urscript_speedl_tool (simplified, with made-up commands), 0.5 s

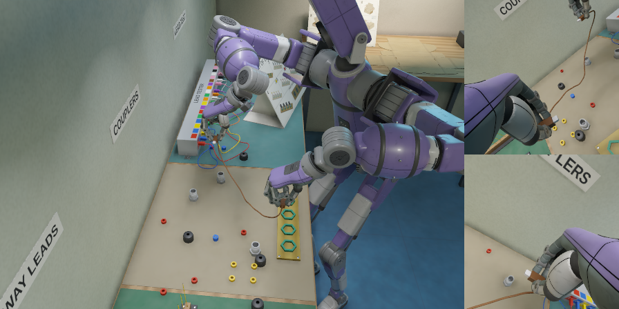R -55 690 1000, -2 100 2, -98 -2 22, 8, tips 15 34 124, 24 57 125, 6 58 124, -10 43 56. L 124 694 721, -1 100 1, 98 1 -21, 8, tips 15 -35 124, 24 -58 125, 7 -58 125, -10 -43 55. Base. Camera 966, 0 60 80, 100 1 0

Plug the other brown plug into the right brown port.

right: speedl(in_tool([0.000, 0.000, 0.000, 0.00, 0.00, 0.00]), a=5)
right: rq_move(255)
right: set_thumb([0.000, 0.000, 0.000])
right: set_index([0.000, 0.000, 0.000])
right: set_middle([0.000, 0.000, 0.000])
right: set_ring([0.000, 0.000, 0.000])
left: speedl(in_tool([0.000, 0.000, 0.000, 0.00, 0.00, 0.00]), a=5)
left: rq_move(255)
left: set_thumb([0.000, 0.000, 0.000])
left: set_index([0.000, 0.000, 0.000])
left: set_middle([0.000, 0.000, 0.000])
left: set_ring([0.000, 0.000, 0.000])
set_base([-0.022, -0.068, -0.112])
